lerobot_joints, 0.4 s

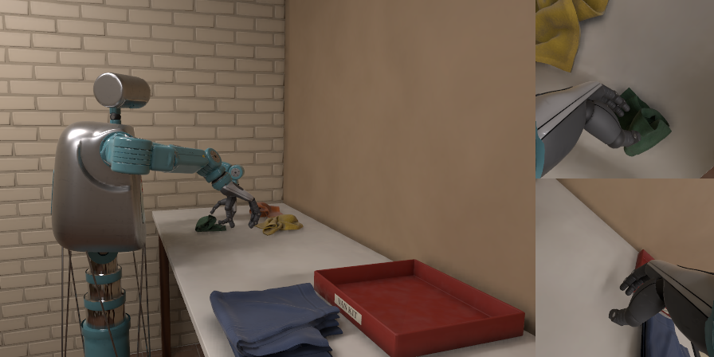R joints 59 96 -60 135 54 -62 63, 399 -395 183, 0 0 -100, 98 -21 0, 42, tips 16 19 124, 21 75 125, 4 75 125. L joints 83 24 -94 51 90 -91 14, 498 247 59, -77 19 -60, -59 14 80, 43, tips 15 -18 124, 22 -76 125, 4 -76 125. Torso joints 324. Base. Camera -40 -1695 520, 37 92 -14, 93 -37 1
{"right_j1.pos": 58.7, "right_j2.pos": 95.8, "right_j3.pos": -60.0, "right_j4.pos": 135.0, "right_j5.pos": 54.0, "right_j6.pos": -61.8, "right_j7.pos": 63.2, "right_grip.pos": 44, "right_thumb_x.pos": 15.5, "right_thumb_y.pos": 18.5, "right_thumb_z.pos": 124.0, "right_index_x.pos": 21.0, "right_index_y.pos": 75.4, "right_index_z.pos": 125.3, "right_middle_x.pos": 4.1, "right_middle_y.pos": 75.4, "right_middle_z.pos": 125.4, "left_j1.pos": 83.0, "left_j2.pos": 24.2, "left_j3.pos": -93.6, "left_j4.pos": 50.9, "left_j5.pos": 89.6, "left_j6.pos": -90.6, "left_j7.pos": 13.6, "left_grip.pos": 45, "left_thumb_x.pos": 15.2, "left_thumb_y.pos": -18.0, "left_thumb_z.pos": 124.3, "left_index_x.pos": 21.5, "left_index_y.pos": -76.4, "left_index_z.pos": 125.4, "left_middle_x.pos": 3.7, "left_middle_y.pos": -76.4, "left_middle_z.pos": 125.5, "t1.pos": 323.7, "forward.pos": 0.0, "left.pos": 0.0, "turn_left.pos": 0.0}

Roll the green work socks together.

{"right_j1.pos": 58.7, "right_j2.pos": 95.8, "right_j3.pos": -60.0, "right_j4.pos": 135.0, "right_j5.pos": 54.0, "right_j6.pos": -61.8, "right_j7.pos": 63.2, "right_grip.pos": 44, "right_thumb_x.pos": 15.4, "right_thumb_y.pos": 18.6, "right_thumb_z.pos": 124.0, "right_index_x.pos": 20.6, "right_index_y.pos": 75.3, "right_index_z.pos": 124.8, "right_middle_x.pos": 4.2, "right_middle_y.pos": 75.6, "right_middle_z.pos": 125.4, "left_j1.pos": 86.1, "left_j2.pos": 38.9, "left_j3.pos": -91.1, "left_j4.pos": 78.8, "left_j5.pos": 83.5, "left_j6.pos": -81.6, "left_j7.pos": 26.4, "left_grip.pos": 73, "left_thumb_x.pos": 15.2, "left_thumb_y.pos": -4.5, "left_thumb_z.pos": 124.2, "left_index_x.pos": 21.5, "left_index_y.pos": -89.7, "left_index_z.pos": 125.4, "left_middle_x.pos": 3.8, "left_middle_y.pos": -89.7, "left_middle_z.pos": 125.4, "t1.pos": 323.7, "forward.pos": 0.0, "left.pos": -0.1, "turn_left.pos": 0.0}
